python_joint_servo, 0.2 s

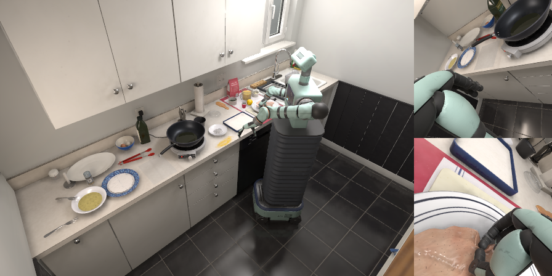R joints -37 25 28 115 82 -79 -22, 167 -455 7, -9 -3 -100, 95 30 -10, 0, tips 14 30 90, 16 42 89, 5 38 53. L joints -10 123 8 124 100 -47 61, 394 363 333, 0 0 -100, -100 0 0, 81, tips 13 10 103, 18 -89 104, 3 -89 105. Torso joints 431. Base. Camera 561 1630 1322, 6 -78 -62, -100 -4 -3
right.servo_j([-0.648, 0.429, 0.494, 2.002, 1.429, -1.376, -0.389])
right.gripper.move(0.000)
right.move_thumb(0.014, 0.030, 0.090)
right.move_index(0.016, 0.042, 0.089)
right.move_middle(0.005, 0.038, 0.053)
left.servo_j([-0.182, 2.153, 0.142, 2.156, 1.752, -0.821, 1.057])
left.gripper.move(0.081)
left.move_thumb(0.013, 0.010, 0.103)
left.move_index(0.018, -0.089, 0.104)
left.move_middle(0.003, -0.089, 0.105)
torso.move(0.431)
base.move(0.000, 0.000, 0.000)

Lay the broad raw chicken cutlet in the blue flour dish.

right.servo_j([-0.656, 0.439, 0.497, 2.017, 1.437, -1.382, -0.372])
right.move_thumb(0.017, 0.043, 0.084)
right.move_index(0.018, 0.035, 0.085)
left.servo_j([-0.185, 2.155, 0.145, 2.155, 1.753, -0.820, 1.058])
